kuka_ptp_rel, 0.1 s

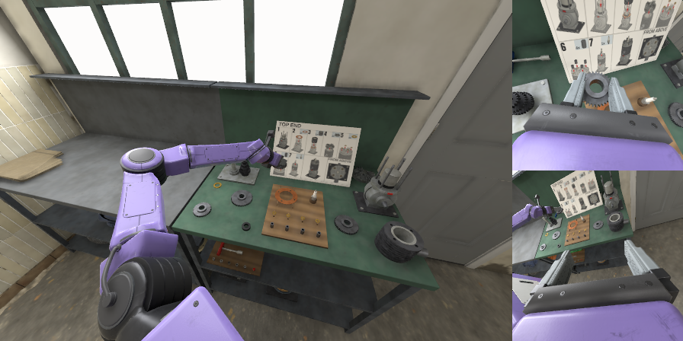R joints 145 112 96 140 97 95 -11, 315 -277 397, 66 56 -50, 54 -82 -21, 94. L joints 122 71 51 97 53 41 35, 664 425 173, 81 4 -59, 5 -100 0, 43. Torso joints 684. Head 43 38. Camera 114 59 614, 58 54 -61, 68 -73 0

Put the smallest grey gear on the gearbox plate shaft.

L: PTP_REL {A1 1.35, A2 3.41, A3 -0.13, A4 -0.41, A5 3.84, A6 0.61, A7 -7.51}
L: GRIP(26.9)
